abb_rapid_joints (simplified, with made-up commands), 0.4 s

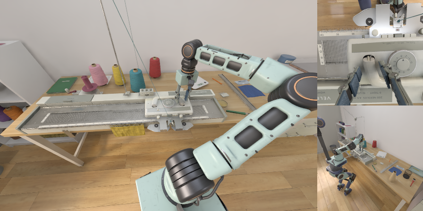R joints 91 61 103 111 -59 92 28, 389 -202 86, -1 -1 -100, 7 100 -1, 48. Torso joints 248. Base. Camera -5 106 525, 64 -25 -72, -36 -93 0
MoveAbsJ [91.0,61.5,103.4,110.8,-58.9,91.5,27.5], v10, fine, tool0;
g_MoveTo 48.4;
Set_torso [248.0];
Set_base [0.0,0.0,0.0];

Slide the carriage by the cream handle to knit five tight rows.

MoveAbsJ [90.9,61.7,102.2,111.7,-59.8,90.5,28.1], v30, fine, tool0;
g_MoveTo 16.1;
